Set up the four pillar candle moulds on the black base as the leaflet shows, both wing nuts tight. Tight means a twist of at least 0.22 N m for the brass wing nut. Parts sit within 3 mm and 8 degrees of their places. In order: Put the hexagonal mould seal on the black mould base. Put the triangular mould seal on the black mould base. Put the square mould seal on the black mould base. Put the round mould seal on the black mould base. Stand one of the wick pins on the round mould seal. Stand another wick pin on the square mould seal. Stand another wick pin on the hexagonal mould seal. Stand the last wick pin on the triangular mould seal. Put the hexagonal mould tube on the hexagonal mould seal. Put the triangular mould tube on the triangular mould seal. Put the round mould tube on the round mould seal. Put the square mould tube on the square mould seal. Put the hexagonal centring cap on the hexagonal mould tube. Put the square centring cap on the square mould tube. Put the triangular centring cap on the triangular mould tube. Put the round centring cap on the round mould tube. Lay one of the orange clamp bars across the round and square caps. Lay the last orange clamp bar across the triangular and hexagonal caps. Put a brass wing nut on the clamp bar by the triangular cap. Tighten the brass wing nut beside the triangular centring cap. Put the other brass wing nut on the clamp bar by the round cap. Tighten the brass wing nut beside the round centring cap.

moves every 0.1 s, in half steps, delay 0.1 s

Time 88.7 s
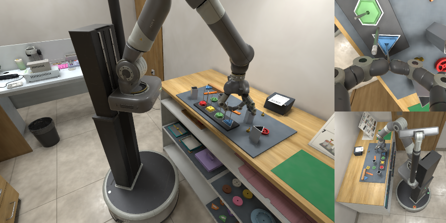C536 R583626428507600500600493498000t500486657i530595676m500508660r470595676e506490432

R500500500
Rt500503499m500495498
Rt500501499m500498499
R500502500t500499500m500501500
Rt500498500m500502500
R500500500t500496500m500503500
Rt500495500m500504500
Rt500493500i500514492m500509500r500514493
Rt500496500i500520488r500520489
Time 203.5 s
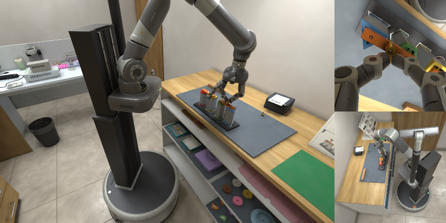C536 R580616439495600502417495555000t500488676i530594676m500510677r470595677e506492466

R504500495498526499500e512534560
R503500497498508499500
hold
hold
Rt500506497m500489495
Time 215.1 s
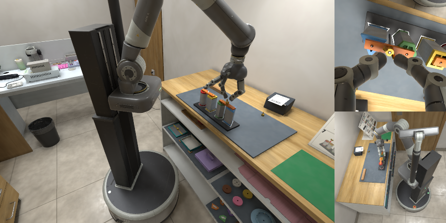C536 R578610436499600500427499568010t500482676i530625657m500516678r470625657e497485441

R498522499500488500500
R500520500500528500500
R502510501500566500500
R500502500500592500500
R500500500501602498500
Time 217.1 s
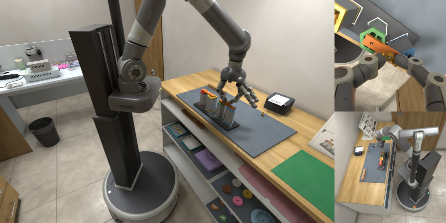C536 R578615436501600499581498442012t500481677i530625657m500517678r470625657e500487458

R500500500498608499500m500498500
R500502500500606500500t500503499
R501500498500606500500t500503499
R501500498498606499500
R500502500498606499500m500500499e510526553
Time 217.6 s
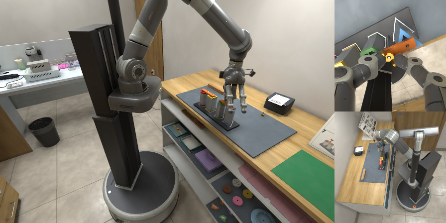C536 R578615436500600498490498401011t500481676i530625657m500515678r470625657e502491469

R498502499500608500500m500501500
R500500497500608500500t500503498
R500500497500606500500
R500502497498606499500
R500502497498606499500t500503499
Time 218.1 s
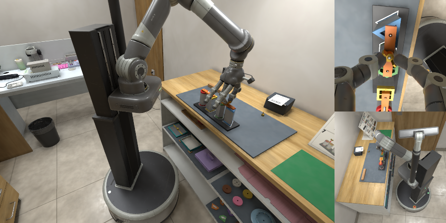C536 R578615436498600499409498458011t500481676i530625657m500516678r470625657e505499484

R498500499500606500500t500503499
R498500499500608500500
R498502499500596500500
R498502499500572500500t500503500
R497502497500546500500
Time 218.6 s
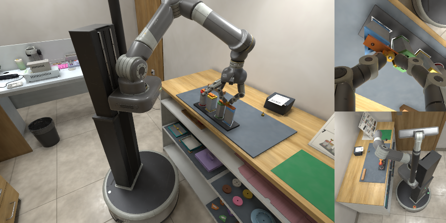C536 R578615436498600500416499555011t500482675i530625657m500517678r470625657e510513498

R498502499500520500500t500502500
hold
Rm500499499
hold
R497496500500490500500
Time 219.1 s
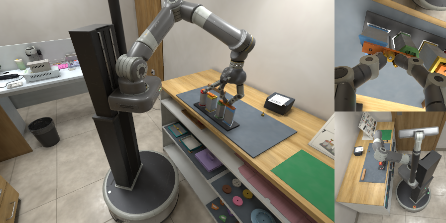C536 R578615436499600500430499571011t500483676i530625657m500517678r470625657e511517501

R497486500500468500500t500501500
R498478499502440501500m500499500
R498472499502414501500t500501499
R500474497500396500500t500499500m500500501
R500486500500390500500
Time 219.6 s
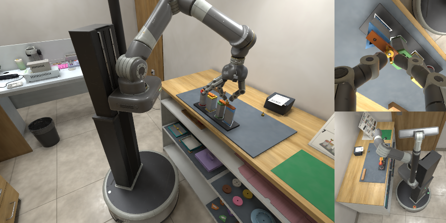C536 R578610436498600500403498524009t500483676i530625657m500516678r470625657e507508495

R500496500500388500500
R501500498499388502500
R500500500499388502500t500499500
R500500500502386501500
R500498500502386501500
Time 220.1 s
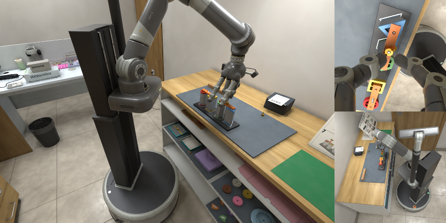C536 R578610436499600498435497424011t500482676i530625657m500516679r470625657e501494478

R501498498500388500500
R500500500500390500500
R500500500500392500500
R500498500500392500500
R500498500502396501500
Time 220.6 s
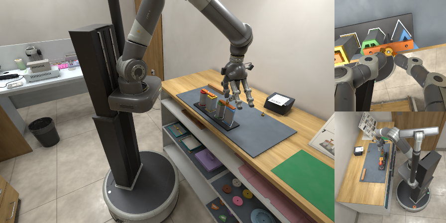C536 R578609436501600497536497407011t500482676i530625657m500516679r470625657e498488464

R500500500500398503500e497494476
R500500500499398502500
R500500503500396500500
R500500500502398501500
R500500497502402501500
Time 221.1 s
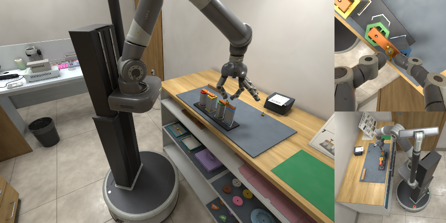C536 R578609436502600499598498481011t500482676i530625657m500516679r470625657e497485456

R500500500500402500500
R499500502500402500500
R499500502499404502500
R500500500499404502500e503498490
R500498500502402501500
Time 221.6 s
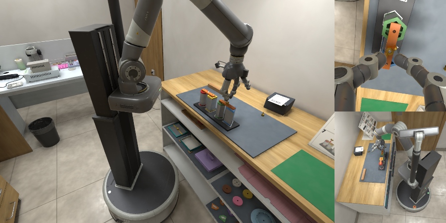C536 R578609436501600500572499570011t500482676i530625657m500516679r470625657e496485449

R500500500502402501500
R500500497500402500500
R498500499500402500500
R500500500500402500500
R500500500499402502500
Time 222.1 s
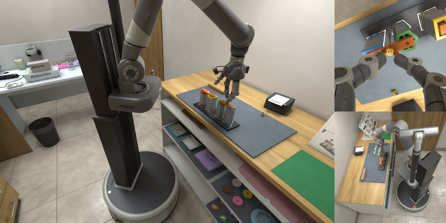C536 R578609436500600501484499599011t500482676i530625657m500516679r470625657e497484445

R500504500499398502500
R500510500500402500500e506504492
R498516499502420501500e510506495
R500520500500448500500
R501522498500492500500
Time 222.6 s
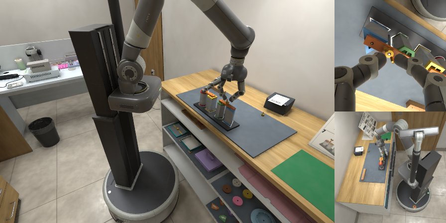C536 R578612436498600500415498552011t500482676i530625657m500516679r470625657e498485442

R500520500500534500500
R500510500500570500500
R500502500500594500500
R500500500498602499500m500500499
R500500500498602499500
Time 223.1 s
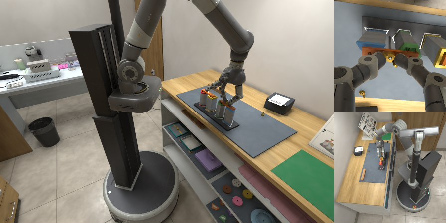C536 R578615436499600501454499589012t500481676i530625657m500517679r470625657e501486443

R500500500501602498500m500499499
R500500500501602498500t500501500e499500523
R500500500500602500500
R500500500500602500500m500498500
R500500500498600499500
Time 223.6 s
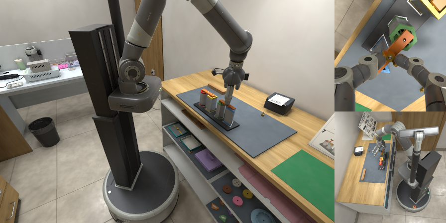C536 R578615436500600501550499587013t500481676i530625657m500517678r470625657e500486449

R500500500498600499500t500502500m500498500
R500500500501602498500
R501502498501602498500m500498499e501506530
R501500498500602500500t500502499m500498499
R500500500498602499500t500502499
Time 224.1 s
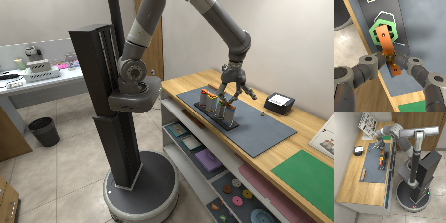C536 R578615436502600500600498506012t500481676i530625657m500516678r470625657e500487455

R500500500498604499500
R498500499500606500500
R501500498501606498500e508512541
R501500498500606497500
R500500500498606499500t500503499
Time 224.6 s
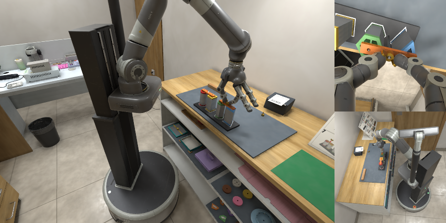C536 R578615436501600498557498418012t500481676i530625657m500516678r470625657e501489465

R500502500500606500500
R501502498500608500500
R498500499500606500500t500504498m500499500e513530556
R498500499498606499500
R500502497498606499500m500500501
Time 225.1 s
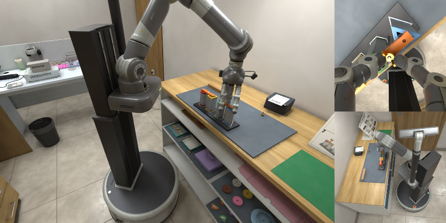C536 R578615436499600498458498409011t500481676i530625657m500516678r470625657e504496478

R500502497500608500500
R500502497500608500500
R500500497500606500500m500500499
R497500497500606500500t500503499
R497502497500606500500
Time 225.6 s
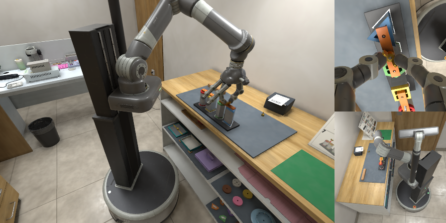C536 R578615436498600499400498491011t500482675i530625657m500516678r470625657e508508494

R498502499500606500500
R498502499500594500500
R497502497500570500500
R497502497500544500500t500502500m500499500
R498502499500518500500
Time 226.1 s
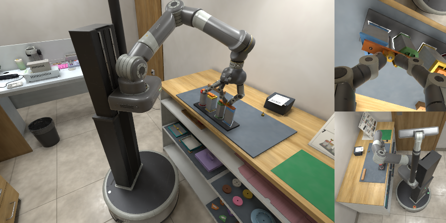C536 R578616436499600500427499568011t500482675i530625657m500517678r470625657e512523505

hold
hold
R497492497502476501500
R496480499502450501500
R497472497500424500500
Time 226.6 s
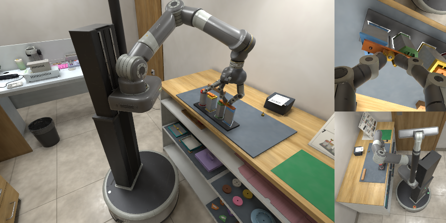C536 R578614436498600501421498561010t500483676i530625657m500516678r470625657e512523505

R500472500500402500500t500501500
R502482501499392502500t500499500
R501494498499390502500t500498500
R500498500500390500500
R500498500500390500500
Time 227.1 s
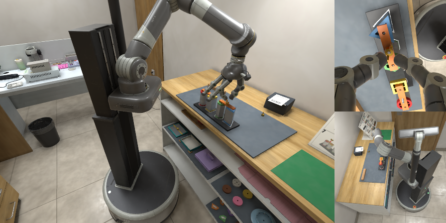C536 R578610436498600499405498469010t500483676i530625657m500516678r470625657e506505493

R498500499500390500500
R500500500500388500500
R500498500499390502500
R501498498499390502500
R502500501502390501500
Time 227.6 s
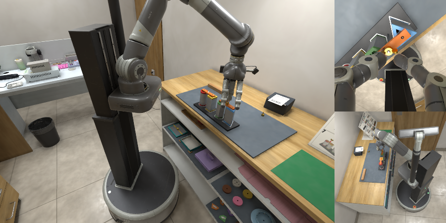C536 R578610436500600497483497402011t500482676i530625657m500516678r470625657e501493476

R500500500502390501500
R500502500500392500500
R500506500500396500500e497492469
R500514500500412500500
R500520500500436500500
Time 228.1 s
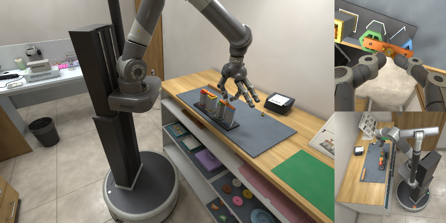C536 R578611436501600498576498435011t500482676i530625657m500516678r470625657e498488463

R500522500500478500500
R500522500500522500500
R500514500500560500500
R498504499500586500500
R500500500501598498500
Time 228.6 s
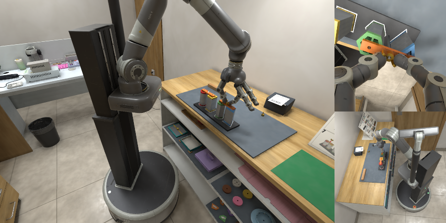C536 R578616436501600498568498427011t500481676i530625657m500516678r470625657e501489464

R500500500501598498500t500501500e507518545
R500500500498580499500
R502500501498556499500
R501500498500530500500t500502500
hold
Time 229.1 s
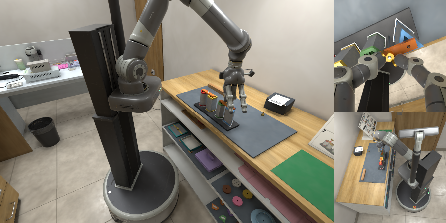C536 R578616436500600497501497400013t500481676i530625657m500517678r470625657e503493474

hold
R500500497t500503499m500498499
R498500496t500510496i500496503m500486495r500496503
Rt500518492i500493506m500475488r500493506
R500500497500502500500t500523489i500493506m500468483r500493506
R498500499500508500500i500492506m500473485r500492506
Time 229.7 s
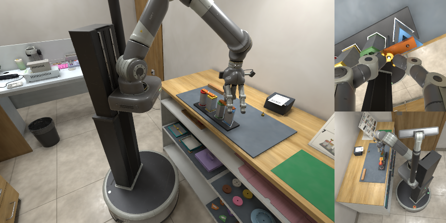C536 R578616436500600498500498400006t500482676i530621660m500512677r470621660e503493474

R498502499500518500500t500517492i500492506m500476487r500492506
R499502502500538500500i500492505r500492506
R499502502500558500500i500492505r500492505
R499504502500572500500i500492505r500492505
R500504503500580500500i500492505r500492505
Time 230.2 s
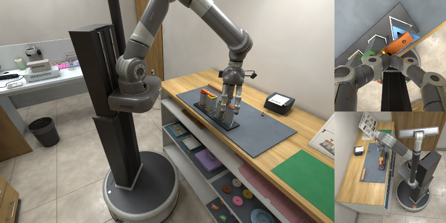C536 R577615435500600498471498404000t500489673i530609668m500507675r470609669e503495477

R500504503498584499500i500492505r500492505
R500504503497586500500i500491504r500493503
R502504501499586502500
R502504501500586500500
R502504501498586499500i500498501r500497501
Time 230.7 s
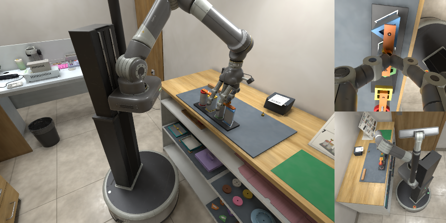C536 R577615436498600499411498455000t500489673i530596675m500507675r470597675e506504489

R503504503497586500500
R503504503499586502500
R504504501500584500500
R503504500500578500500
R503504500500568500500
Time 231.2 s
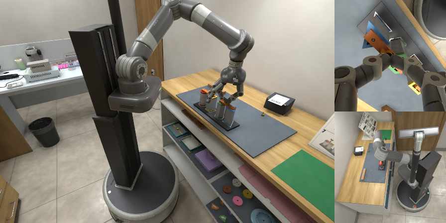C536 R577615437499600500406499533000t500489673i530594676m500508675r470595676e510516501

R504504498500548500500
R501504498502530501500
R501506498500516503500
hold
hold
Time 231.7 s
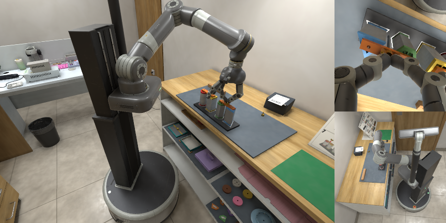C536 R577615437499600500425499566000t500489673i530594676m500509675r470595676e512523506

hold
R500506494502484501500t500507497m500487494
R501506493502464501500t500499500m500499500
R501506493502460501500t500498500m500501500
R501506493502466501500t500496501m500502500
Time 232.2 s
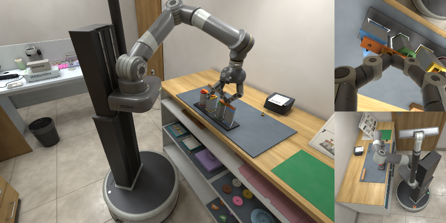C536 R578615437499600500417499555000t500490673i530594676m500509675r470595676e511521504

R500504494500480500500t500494501m500503500
Rm500503500
Rt500495501
hold
Rt500498500
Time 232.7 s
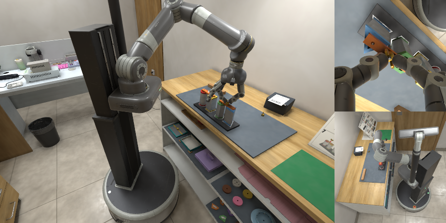C536 R578616436499600500409499541006t500484673i530594676m500513676r470595676e511518502

hold
R500494500t500501500
R500482500t500500501i500509496m500502501r500508496
R501470498500498500500t500498501i500515492m500503501r500515492
R504464501502494501500t500496502i500517490m500504502r500517491
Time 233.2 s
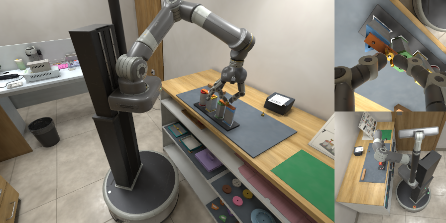C536 R578613436499600500409499541009t500483674i530599674m500515676r470599674e510517502

R513470503502482501500i500516489m500504501r500515490
R526484504500466500500t500497501i500513491m500503501r500513490
R540496505500448500500t500498501i500510493r500511491
R556500508500428500500i500507495r500507495
R566500509500414500500i500504497m500501500r500504497
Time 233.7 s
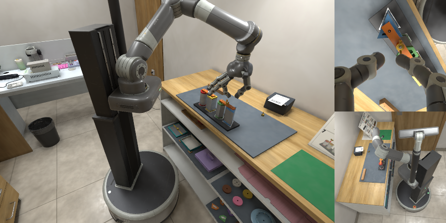C536 R585608437498600500400498509017t500479676i530622660m500519678r470622659e510512496

R570498510500406500500t500499500i500502498r500502499
R572500511501404498500
R572500511501406498500
R570500510501406498500i500503497e535508459
R572504511501406498500
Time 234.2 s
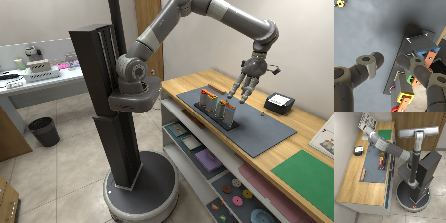C536 R605608440498600498432497427019t500478676i530622660m500520678r470625657e519509482

R572518511501406498500
R570538510501406498500
R570562510503406500500
R572586511503406500500
R566598509501412498500
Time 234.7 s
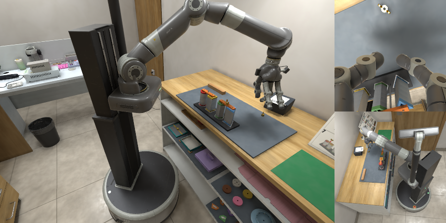C536 R625618443499600498518499402019t500478676i530622659m500520678r470625657e533518470

R554594507503426497500
R540574505503446497500
R526550504501464498500
R513528503501480498500
R504510501
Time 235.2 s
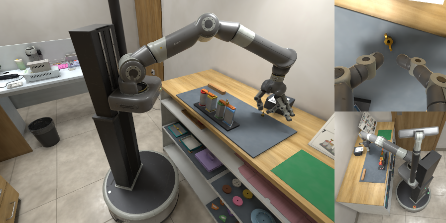C536 R637637445499600499568500426019t500478676i530622659m500520678r470625657e545535462

R500502500
hold
hold
R499512502
R496524502
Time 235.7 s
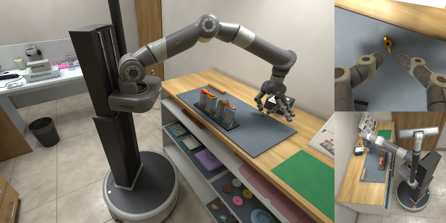C536 R637638445500600500568500427019t500478676i530622659m500520678r470625657e545536461

R496528502
R499524502
R500518500
R501512498
R501506498
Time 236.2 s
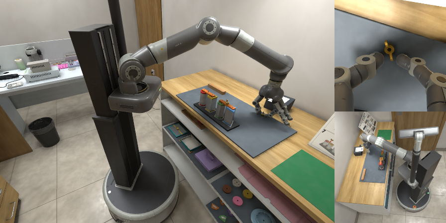C536 R637645445500600500568500427019t500478676i530622659m500520678r470625657e546538462

hold
hold
R498502499t500504500i500503497m500497500
Rt500505500m500496500
R500502500m500496500
R500502500t500505500i500503497m500496500
